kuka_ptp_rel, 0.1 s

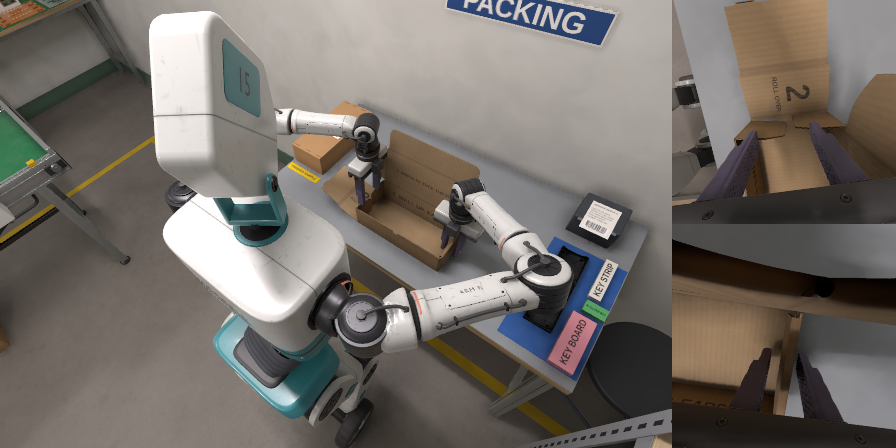R joints 93 44 -110 96 -89 72 -126, 481 -230 34, 1 0 -100, -4 -100 0, 34. L joints 85 21 -88 87 -93 90 -25, 481 67 91, -1 -1 -100, 100 -2 -1, 68. Torso joints 333. Base. Camera -110 -385 976, 40 43 -81, 62 -78 -10

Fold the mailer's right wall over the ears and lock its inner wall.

R: PTP_REL {A1 1.84, A2 0.72, A3 1.06, A4 1.06, A5 1.31, A6 2.21, A7 0.07}
L: PTP_REL {A1 -0.01, A2 -0.03, A3 -0.01, A4 -0.08, A5 0.01, A6 -0.01, A7 -0.06}
L: GRIP(70.0)
